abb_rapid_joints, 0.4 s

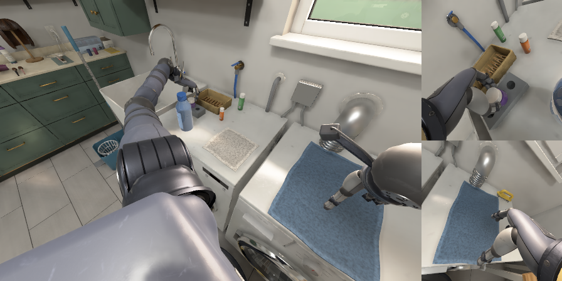R joints 104 12 -90 116 -113 95 -77, 439 49 197, 0 0 -100, 100 0 0, 96, tips 15 -12 123, 24 105 124, 6 106 125, -10 40 66, -22 39 60. L joints -11 74 40 46 89 -75 -55, 344 790 81, 0 0 -100, -100 -1 0, 36, tips 16 -19 124, 24 -69 126, 6 -71 126, -10 -43 56, -22 -42 51. Torso joints 677. Base. Head 62 47. Camera 88 71 539, 32 60 -73, 88 -47 0
T_ROB_R: MoveAbsJ [103.9,11.7,-90.2,115.6,-112.5,95.3,-77.1], vmax, fine, tool0;
T_ROB_R: g_MoveTo 96.0;
T_ROB_R: Set_thumb [15.1,-12.3,123.0];
T_ROB_R: Set_index [23.7,105.4,124.3];
T_ROB_R: Set_middle [5.9,106.3,125.3];
T_ROB_R: Set_ring [-9.8,39.8,65.9];
T_ROB_R: Set_little [-21.6,38.8,60.0];
T_ROB_L: MoveAbsJ [-10.9,73.6,39.5,45.6,88.7,-75.4,-55.3], vmax, fine, tool0;
T_ROB_L: g_MoveTo 35.7;
T_ROB_L: Set_thumb [15.5,-19.1,124.4];
T_ROB_L: Set_index [24.1,-68.6,126.0];
T_ROB_L: Set_middle [6.4,-71.0,125.6];
T_ROB_L: Set_ring [-10.0,-42.9,56.0];
T_ROB_L: Set_little [-22.0,-42.0,50.6];
Set_torso [677.5];
Set_base [0.0,0.0,0.0];
Set_head [62.0,47.0];

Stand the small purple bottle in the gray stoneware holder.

T_ROB_R: MoveAbsJ [103.9,11.7,-90.2,115.6,-112.5,95.2,-77.2], vmax, fine, tool0;
T_ROB_R: Set_thumb [14.9,-12.0,123.1];
T_ROB_R: Set_index [23.1,105.6,124.3];
T_ROB_R: Set_ring [-9.9,39.9,65.9];
T_ROB_R: Set_little [-21.3,38.4,60.6];
T_ROB_L: MoveAbsJ [-13.4,75.9,40.2,51.7,89.1,-73.7,-45.8], vmax, fine, tool0;
T_ROB_L: g_MoveTo 55.3;
T_ROB_L: Set_thumb [15.4,-10.8,124.4];
T_ROB_L: Set_index [24.0,-81.8,125.7];
T_ROB_L: Set_middle [6.4,-81.3,125.5];
T_ROB_L: Set_ring [-10.0,-42.9,60.0];
T_ROB_L: Set_little [-21.0,-39.0,53.6];
Set_head [61.8,47.0];
